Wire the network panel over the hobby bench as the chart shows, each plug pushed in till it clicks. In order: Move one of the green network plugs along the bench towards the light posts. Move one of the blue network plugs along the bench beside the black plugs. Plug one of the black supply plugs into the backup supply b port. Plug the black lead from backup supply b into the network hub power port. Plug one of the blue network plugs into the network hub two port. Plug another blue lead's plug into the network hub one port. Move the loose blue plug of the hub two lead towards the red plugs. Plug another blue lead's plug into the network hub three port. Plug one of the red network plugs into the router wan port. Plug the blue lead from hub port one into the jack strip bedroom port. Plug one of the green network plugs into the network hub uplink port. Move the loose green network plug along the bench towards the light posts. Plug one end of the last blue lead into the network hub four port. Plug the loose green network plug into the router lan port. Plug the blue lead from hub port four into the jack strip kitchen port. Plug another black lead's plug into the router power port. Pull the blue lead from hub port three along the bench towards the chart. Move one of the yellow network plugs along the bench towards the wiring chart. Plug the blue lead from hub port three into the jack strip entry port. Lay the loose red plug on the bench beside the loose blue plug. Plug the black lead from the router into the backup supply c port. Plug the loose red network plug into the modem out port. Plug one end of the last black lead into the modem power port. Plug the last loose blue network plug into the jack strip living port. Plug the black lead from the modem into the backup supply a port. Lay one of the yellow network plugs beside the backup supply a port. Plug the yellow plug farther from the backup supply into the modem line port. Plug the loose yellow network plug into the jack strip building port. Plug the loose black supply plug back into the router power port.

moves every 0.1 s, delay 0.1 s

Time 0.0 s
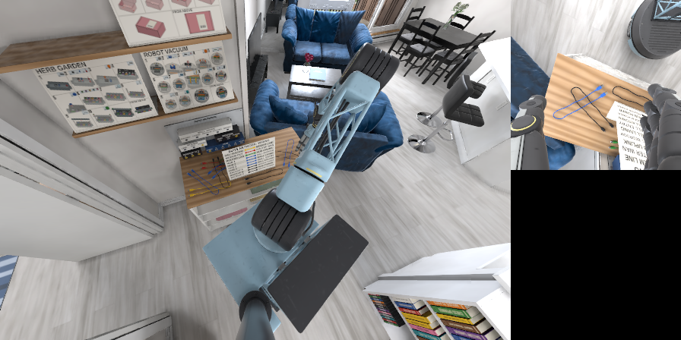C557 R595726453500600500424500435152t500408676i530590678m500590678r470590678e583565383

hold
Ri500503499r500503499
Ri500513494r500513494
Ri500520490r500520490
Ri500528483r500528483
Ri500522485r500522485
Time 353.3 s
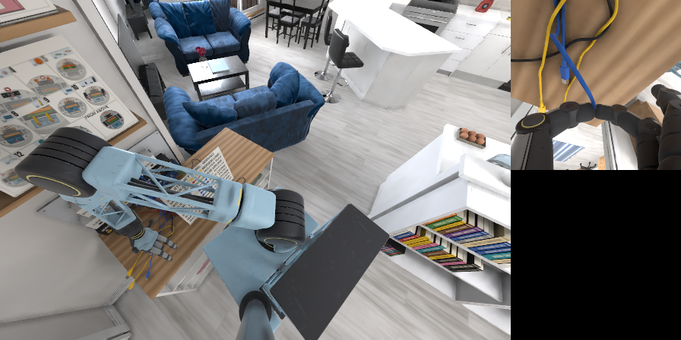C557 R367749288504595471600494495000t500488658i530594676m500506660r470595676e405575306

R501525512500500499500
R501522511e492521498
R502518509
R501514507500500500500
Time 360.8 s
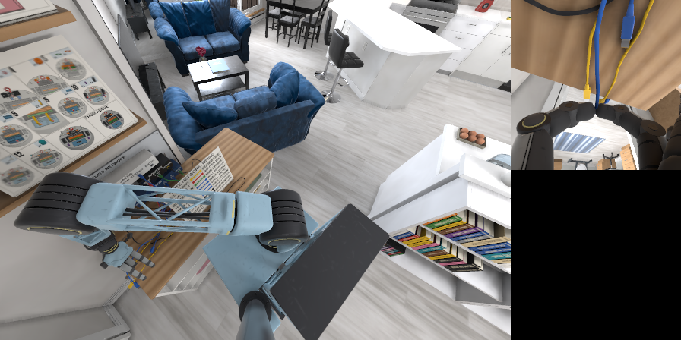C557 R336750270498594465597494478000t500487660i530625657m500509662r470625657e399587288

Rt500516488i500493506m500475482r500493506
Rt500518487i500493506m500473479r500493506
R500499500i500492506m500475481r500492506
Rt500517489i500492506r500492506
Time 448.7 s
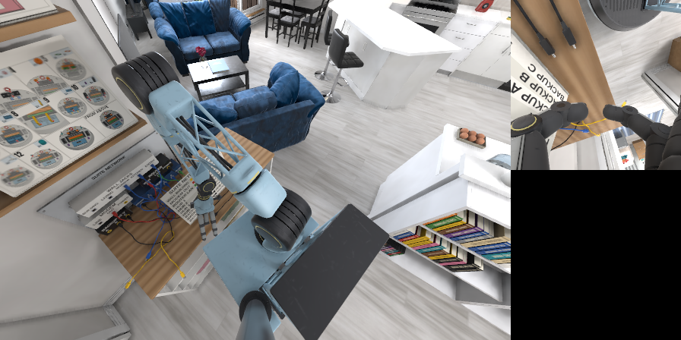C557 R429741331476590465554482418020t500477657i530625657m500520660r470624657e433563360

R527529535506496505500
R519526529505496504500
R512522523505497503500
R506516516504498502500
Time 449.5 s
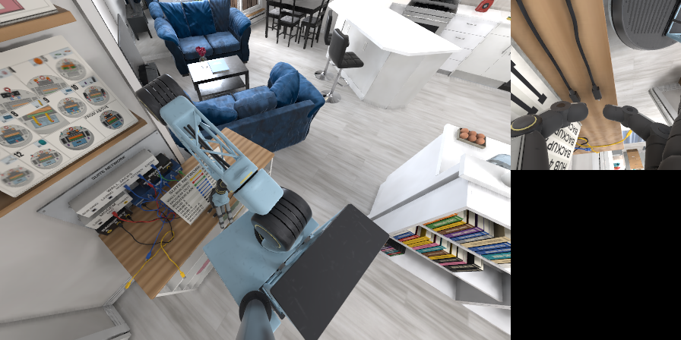C557 R439755346471591471561494421020t500477657i530625657m500520660r470624657e431579369

hold
R500504500
R500509501
R500515500500500501500
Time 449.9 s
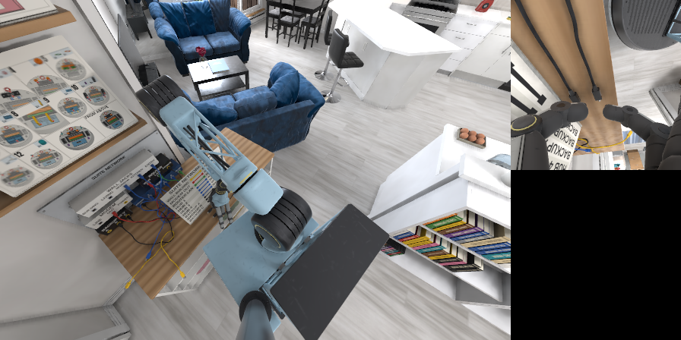C557 R439757346471591471561494421020t500477657i530625657m500520660r470624657e430581370

R500518500
R500518500
R500517500
R500512500
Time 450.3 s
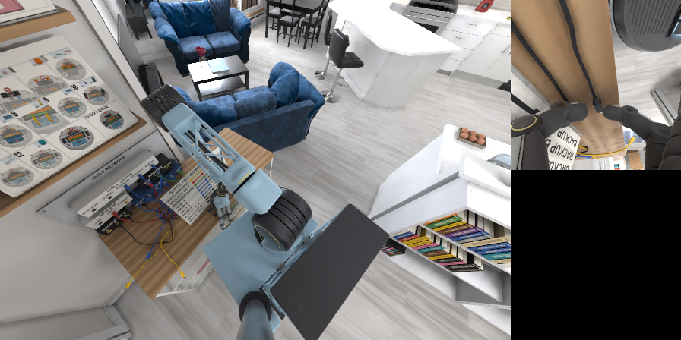C557 R439764346470591471561494421020t500477657i530625657m500520660r470624657e428590371

R500508500
R500505500
R501504500
hold
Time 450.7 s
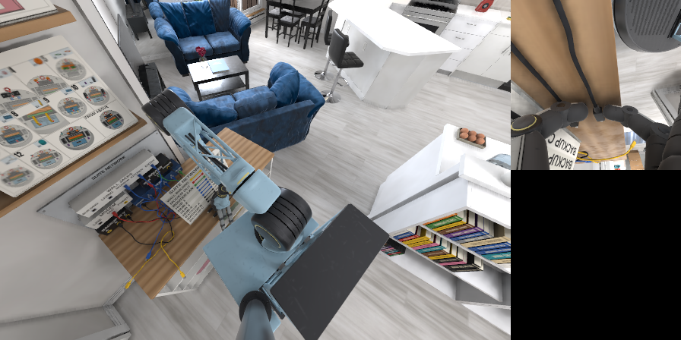C557 R438767346470591471561495421020t500477657i530625657m500520660r470624657e427593372

Rt500500501
hold
hold
R500501496t500500502
R500501492
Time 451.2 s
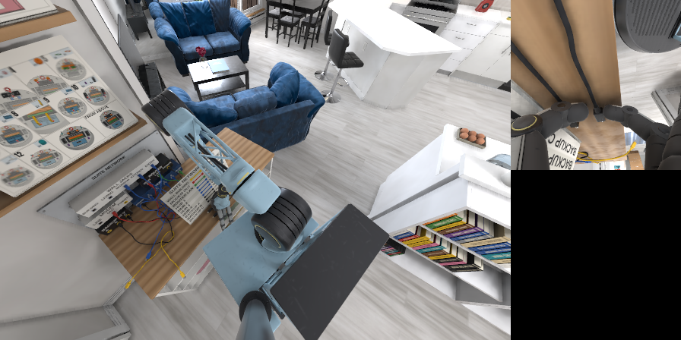C557 R438767346470591472561495421020t500477657i530625657m500520660r470624657e426593371

hold
hold
hold
R500502498t500501501m500498500
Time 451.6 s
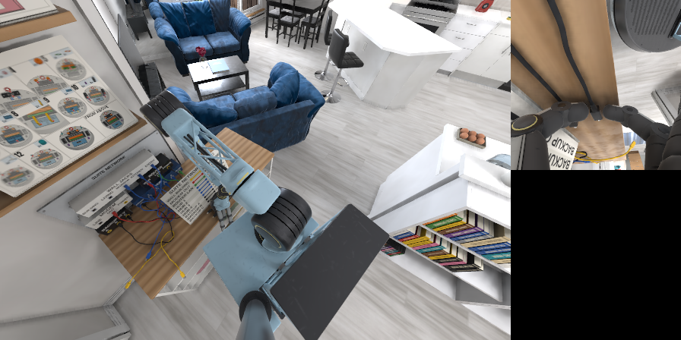C557 R438767345470591472561495421019t500478658i530625657m500520660r470624657e426593370

Rt500505500m500495500
hold
R500501499m500495500
R500501499t500503500m500495500
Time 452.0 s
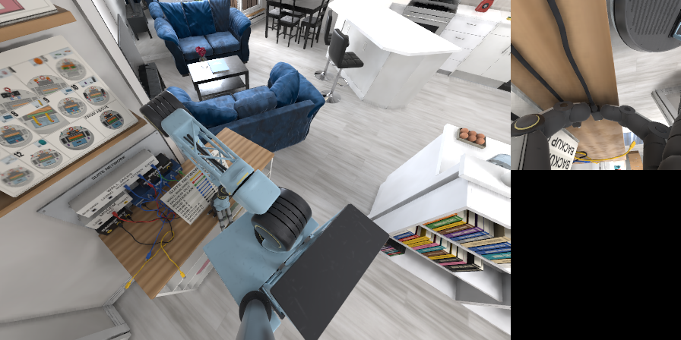C557 R438767345470591472561495421011t500481658i530625657m500516660r470624657e426593370

Rt500500501m500499500
Rt500505497i500497503m500490494r500497503
Rt500512494i500493506m500480488r500494505
Rt500516490i500493506m500474482r500493506
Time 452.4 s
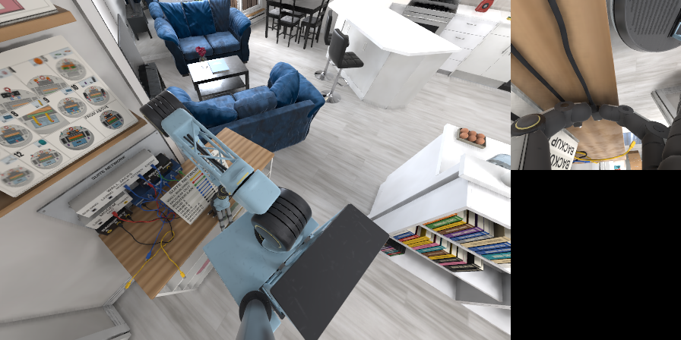C557 R438767345470591471561495421008t500482657i530622659m500513659r470622659e426593370

R500502499t500516490i500492506r500492506
Rt500517490i500492506m500475484r500492506
Ri500492506r500492506
R500501499i500492505r500492505
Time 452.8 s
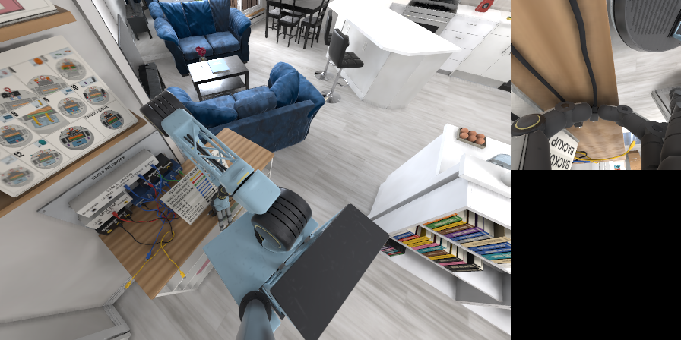C557 R438767345470591471561495421008t500482658i530613667m500513660r470613666e426593370

R500502499i500492505m500474483r500492505
Rt500517490i500492505r500492505
Ri500492505r500492505
Rr500492504
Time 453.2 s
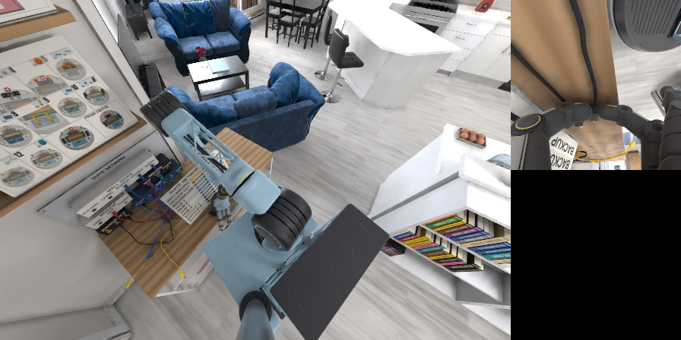C557 R438767345470591471561495421007t500482658i530603673m500513660r470603673e426593370

hold
Rr500496502
R500500499r500496501
R500497499
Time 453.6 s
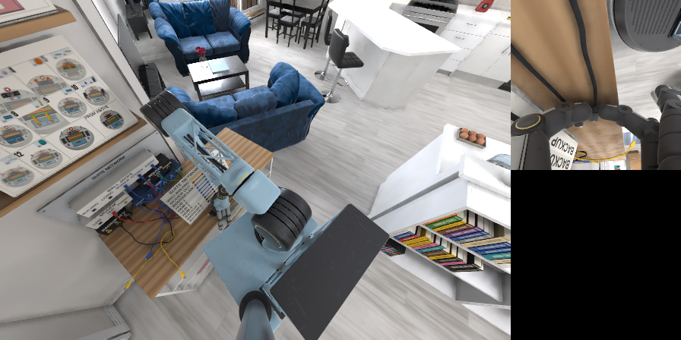C557 R438767344470591471561495421007t500482658i530600675m500513660r470596676e426593370

R500492499t500516490m500475484r500498501
R500486500t500513492i500498501m500480488r500497502
R500481500t500510495i500497501m500485492r500495502
R500479500500499500500t500509495i500498501m500486492r500497501
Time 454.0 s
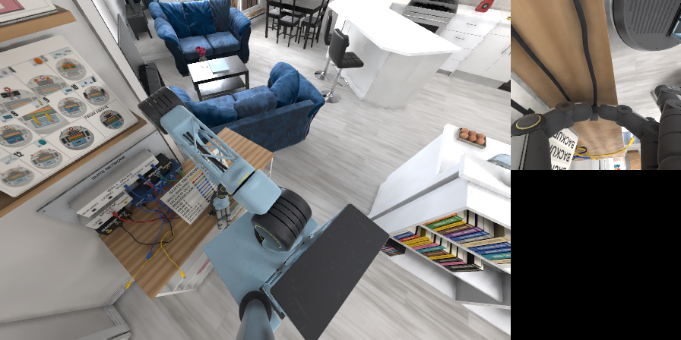C557 R438761344470591471561495421007t500482658i530598675m500513660r470592677e427587369

R500486500i500499500r500501500
Ri500499500r500503499
hold
Ri500498500r500501499
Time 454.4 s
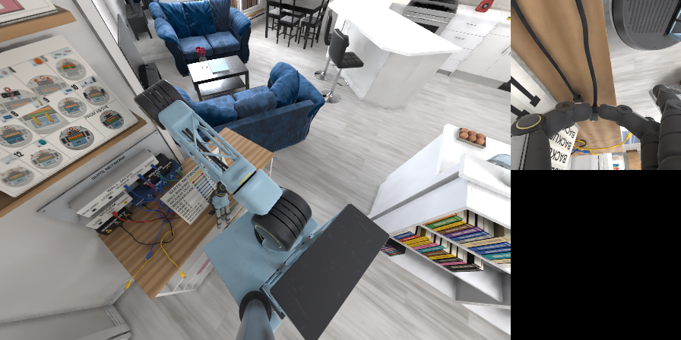C557 R438758344471591471561495421007t500482658i530596676m500513660r470593677e428583368

Ri500508495r500508496
Ri500516491r500516492
Ri500516491r500516491
Ri500515490r500515490
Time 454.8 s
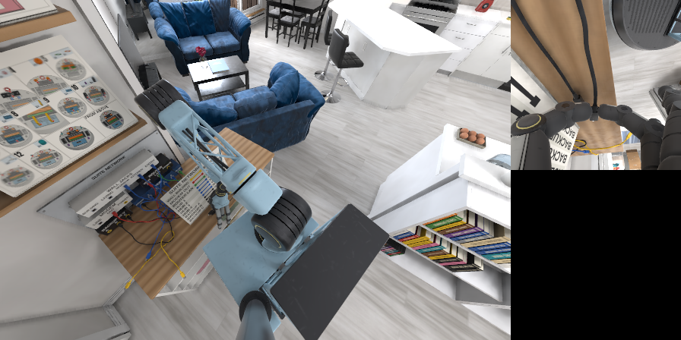C557 R438758344471591471561495421007t500482658i530609669m500513660r470606670e428583369

Ri500514489r500515489
Ri500512491r500513491
hold
Ri500504497r500506495
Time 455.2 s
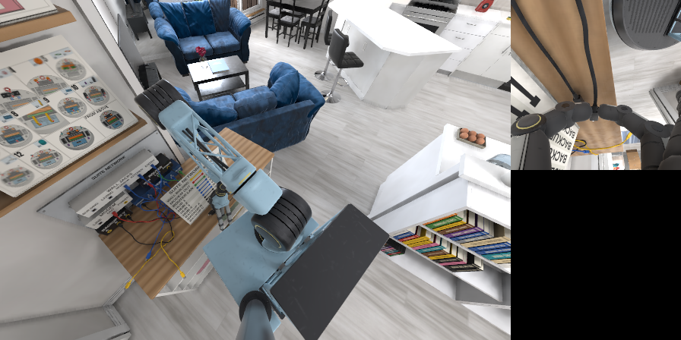C557 R438758344471591471561495421007t500482658i530624658m500513660r470623659e428583369

hold
hold
R499499497500501500500
R496497493500501499500
R492494487500502499500
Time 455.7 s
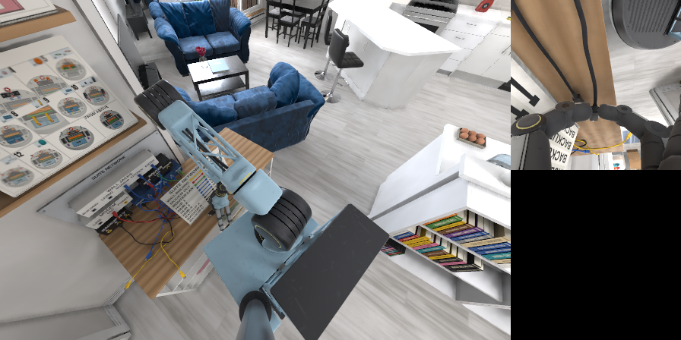C557 R437757343471591471560494421007t500482658i530625657m500513660r470624658e427583367

R487491482500504499500
R483488476499505499500
R478485471499506499500
R475484470499508499500
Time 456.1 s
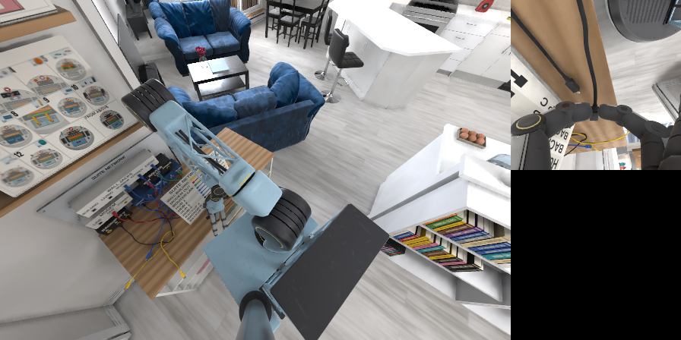C557 R430752333470591472554493416007t500482658i530625657m500513660r470624658e424577358

R473484469499509499500
R472483471499509499500
R471483473499509500500
R470483475499510500500
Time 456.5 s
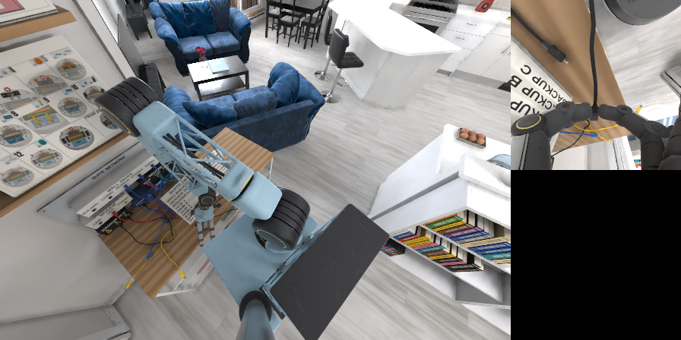C557 R418745321468591476542491410007t500482658i530625657m500513660r470624658e420568345

R468483477499511500500
R467482479500512500500
R466482480500513500500
R464482483500514500500
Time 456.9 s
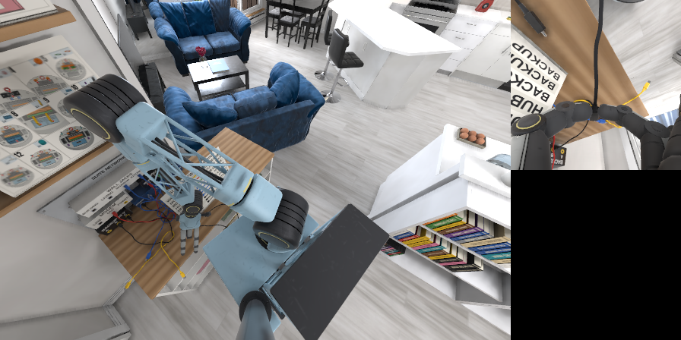C557 R403737311464591481525490404007t500482658i530625657m500513660r470624658e419559332

R462483487500515500500
R461483492501516500500
R461484495501517500500
R460485499501517501500
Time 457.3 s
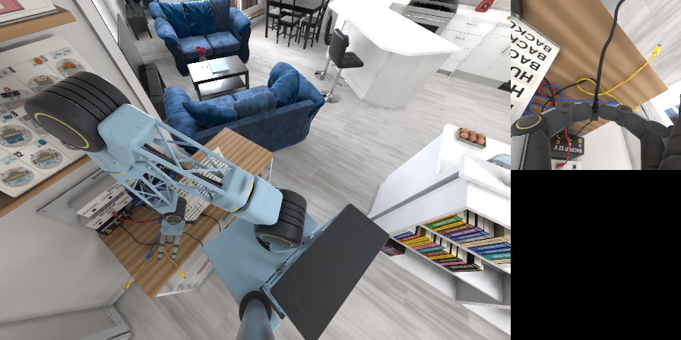C557 R386730308461592491500491400007t500482658i530625657m500513660r470624658e420551318

R460486503501518501500
R460488508501518500500
R460490511501517500500
R461492515501516500500
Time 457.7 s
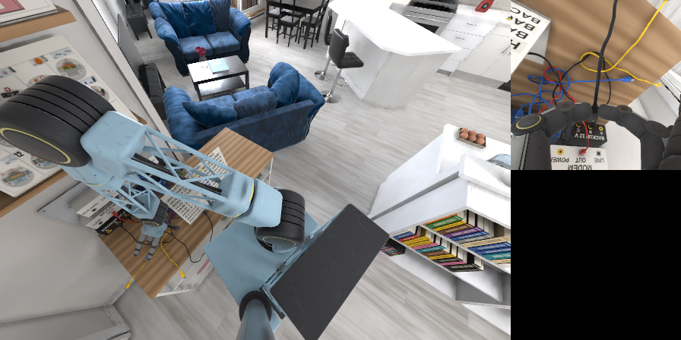C557 R369725311460592502474491404007t500482658i530625657m500513660r470624658e420548307

R461495518501515500500
R462498520502513500500
R463500522502512501500
R464503524501510501500
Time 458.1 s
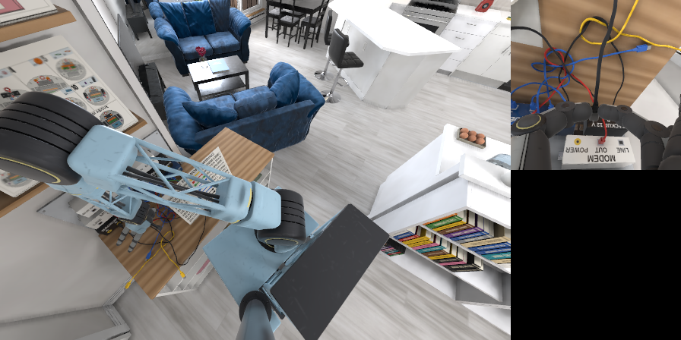C557 R352724319461591512455492411007t500482658i530625657m500513660r470624658e417552300

R465505526501508500500
R466507527502507500500
R467507525502505501500
R470507524502503502500
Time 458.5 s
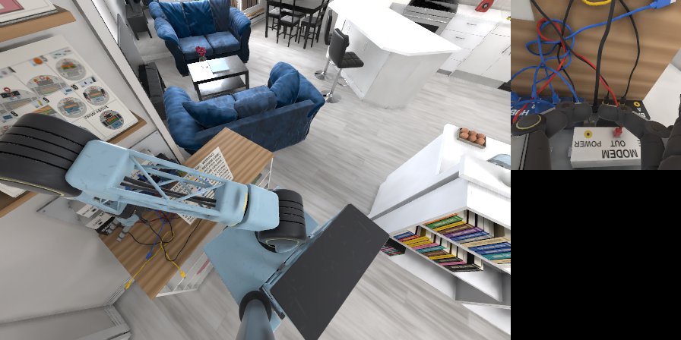C557 R337727331463591517446494416007t500482658i530625657m500513660r470624658e411560299

R473505524
R477504519501501502500
R482503514
R488501509501500501500
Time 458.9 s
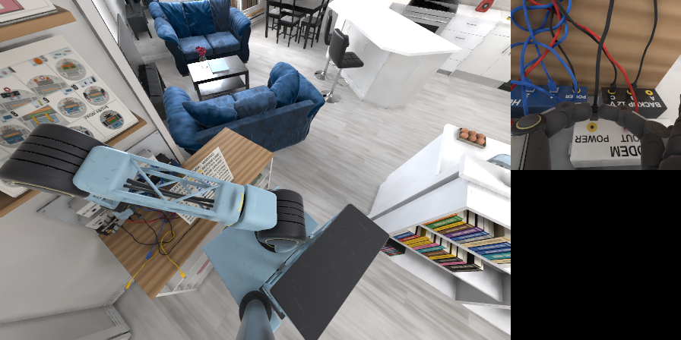C557 R327729339462590519444494417007t500482658i530625657m500513660r470624658e408567302

R493499507
hold
hold
hold
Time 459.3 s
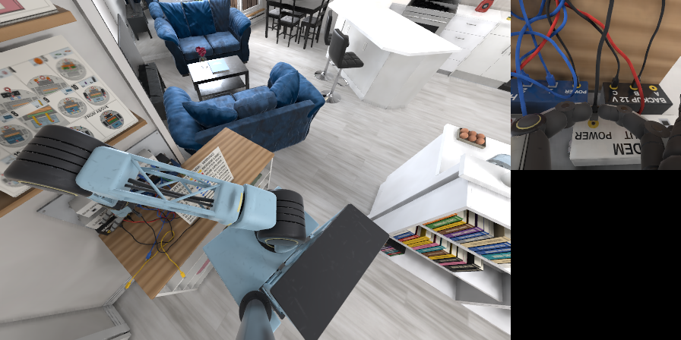C557 R325729341461590520444494417007t500482658i530625657m500513660r470624658e407568303

hold
R499500501
R497500502501499500500
R496500503
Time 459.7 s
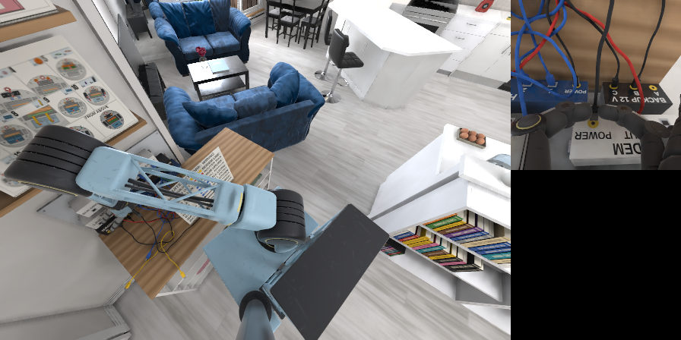C557 R324729341461590520445494417007t500482658i530625657m500513660r470624658e407568302

R496500503
R496500504
R495500503
R495499503
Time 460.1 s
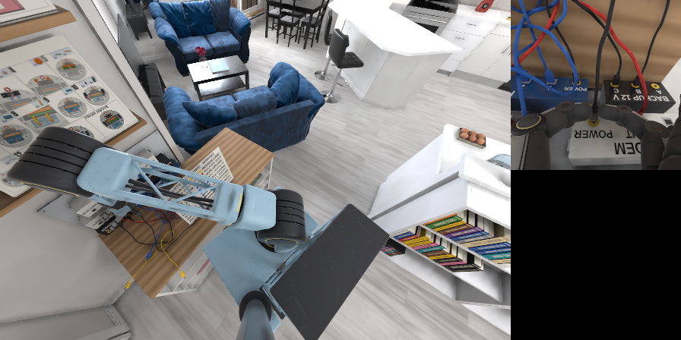C557 R322729342461590520445495417007t500482658i530625657m500513660r470624658e407570303

R495499503
R495499504500498500500
R494500504500497500500
R493499505
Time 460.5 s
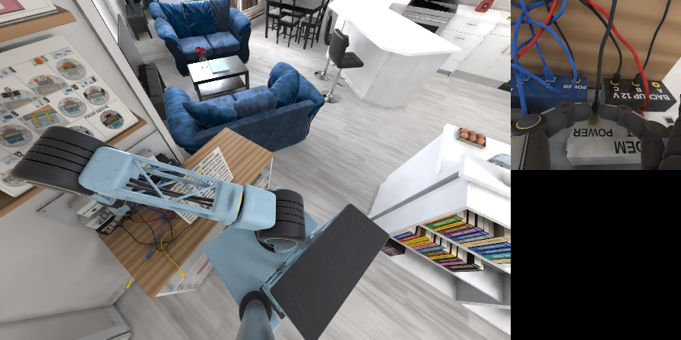C557 R321729343461590520446495416007t500482658i530625657m500513660r470624658e406570304

R492499506500498500500i500502498r500504496
R492500506
R492500505
R492500505
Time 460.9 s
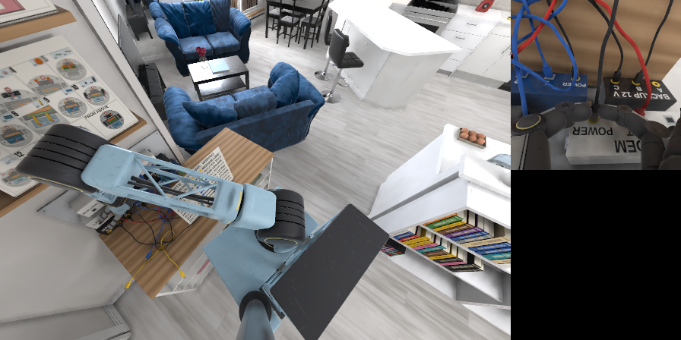C557 R319729344460590519447495415008t500482658i530626655m500513660r470625657e406571306

hold
hold
hold
R497500502500500500500t500499500i500498502m500505500r500501499
R501499499t500495500m500510500
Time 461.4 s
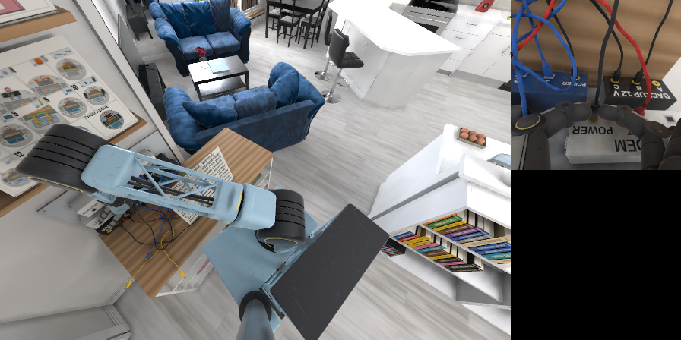C557 R320729344460589520447495415008t500482658i530626655m500513660r470625657e406570306

R504498496501500500500t500492500m500512500
R509496494501501501500m500508501
R516492487501501503500t500494500m500502501
R522488479502501505500m500499500e508482476
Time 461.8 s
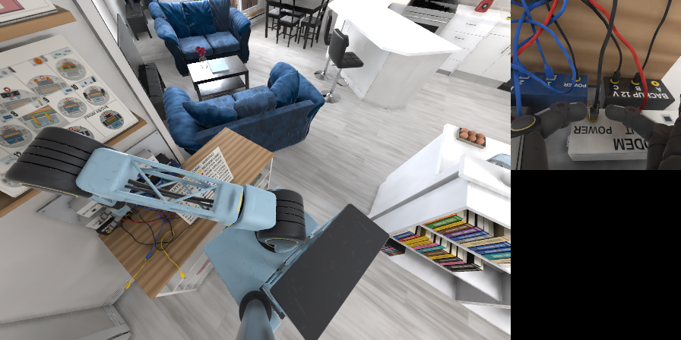C557 R324727341457588522446494416026t500475658i530625657m500524660r470624658e408567301

R530488470504500508500t500498500m500498500e509480469
R535490462505497509500t500502500e510481469
R537496458503492509500e508486480
R535501457502488508500t500503500e506491493
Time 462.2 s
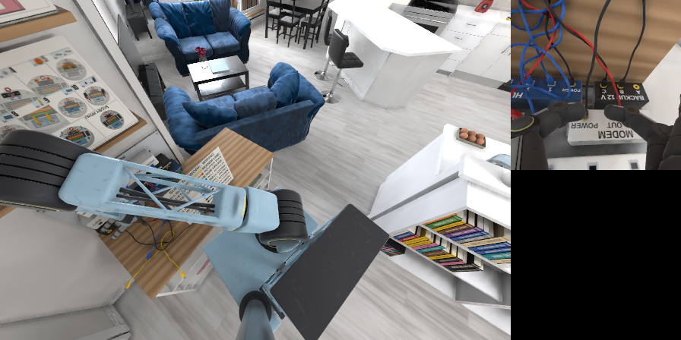C557 R337723326445580523451492413024t500474658i530625657m500522660r470624658e412559291

R531507457500482505500e502496509
R527511457498476502500
R521515460497472499500
R516517464498469497500
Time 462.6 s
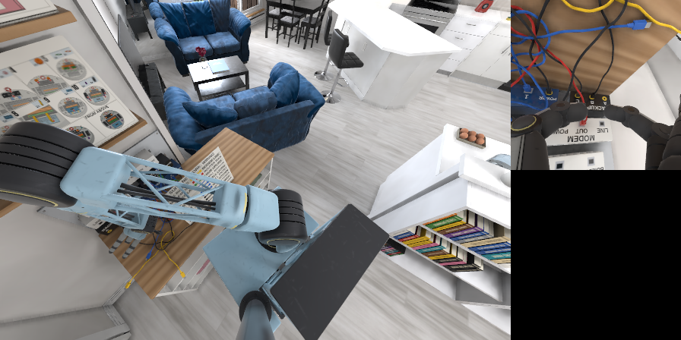C557 R348727307438578503482490402022t500476658i530625657m500522660r470624658e412559297

R511518469498468496500
R507518473499468495500
R504518480500470494500
R502517484501472495500
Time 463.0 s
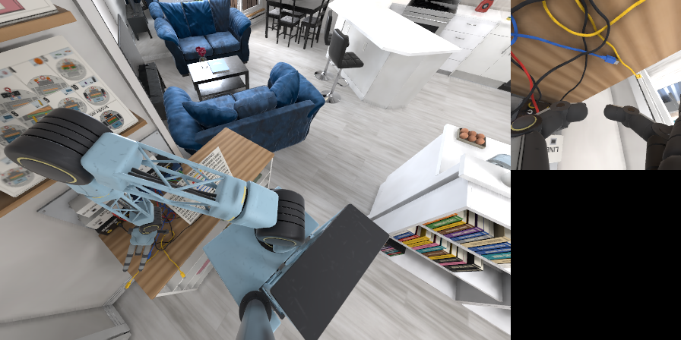C557 R352734294448582477526489404022t500476658i530625657m500522660r470624658e411564312

R501516488501475495500
R500512493501481496500
R499510498501487498500
R499509497501489498500
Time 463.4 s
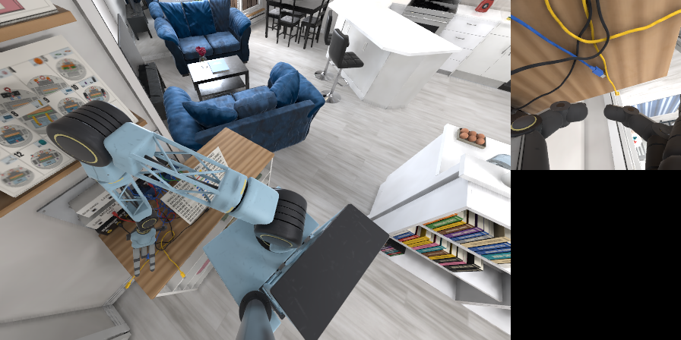C557 R353740289461585465552490415022t500476658i530625657m500522660r470624658e411570326

R499508496501489498500
R501509497501489498500
R500508498501490499500
R497507499502491500500e502514518
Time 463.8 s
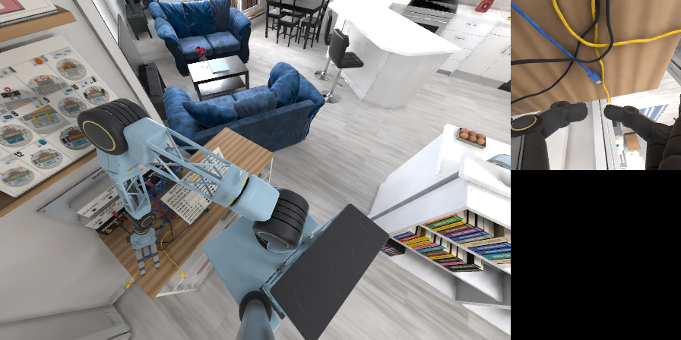C557 R353744288469587462565490425022t500476658i530625657m500522660r470624658e413578341

R498506499502492500500e493502485
R499507497502492499500e488497468
R499507497502492499500e488498469
R500507499502492499500e490501475
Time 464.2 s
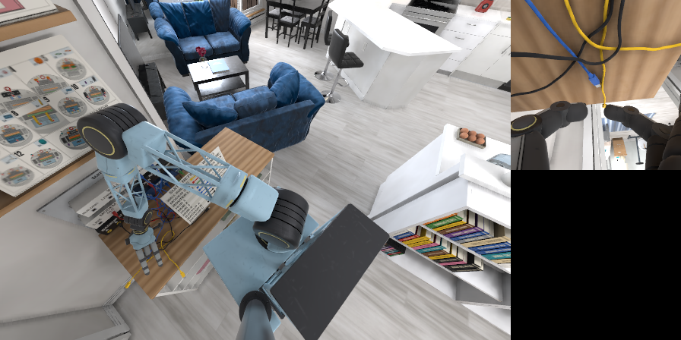C557 R352747287474588461574492433022t500476658i530625657m500522660r470624658e409578333

R499507499502492499500e492503480
R499508498502492499500
R497511499503489500500
R497513500504486500500
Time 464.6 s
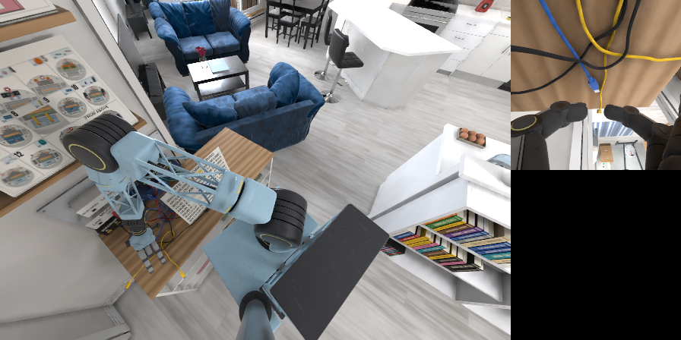C557 R351751287481590460582493444022t500476658i530625657m500522660r470624658e405581323

R497511500504489500500
R499507500503493500500
R500503501
R500500500500499500500
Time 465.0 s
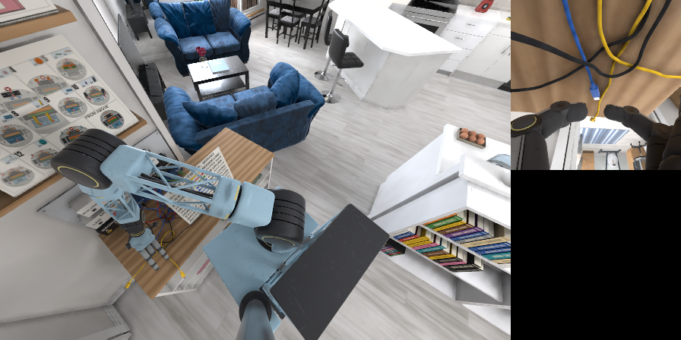C557 R351754287485591462589495454022t500476658i530625657m500522660r470624658e403583316

hold
hold
R500504500500498499500m500498500r500501499
R500510500499496498500m500498499
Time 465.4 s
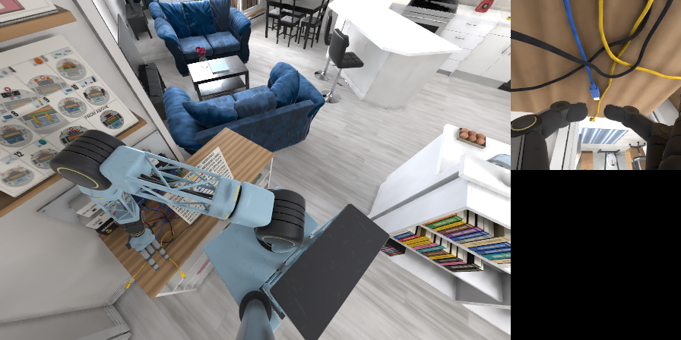C557 R351755286487591461589494455022t500476658i530625657m500521660r470624658e402584314

R499516500499494498500t500504498i500495504m500492496r500498501
R500519501499493498500t500499500i500501500m500499500r500501499
R500519500499494498500t500503499i500498502m500495499r500501499
R500518499499496499500t500500501i500503498m500503502
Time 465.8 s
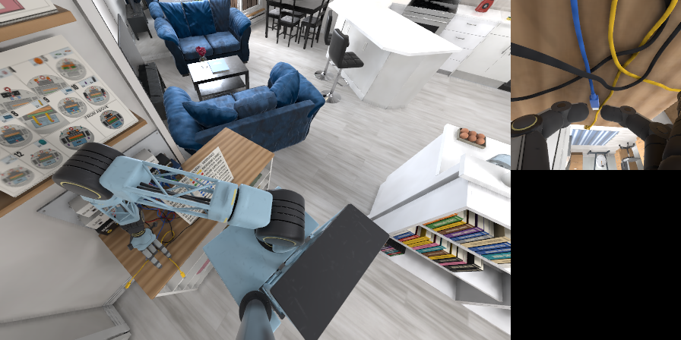C557 R351762286493591459593490464017t500477657i530623658m500517659r470620661e399592311

R500513500r500505496
R500508501
R500504501
R501504500
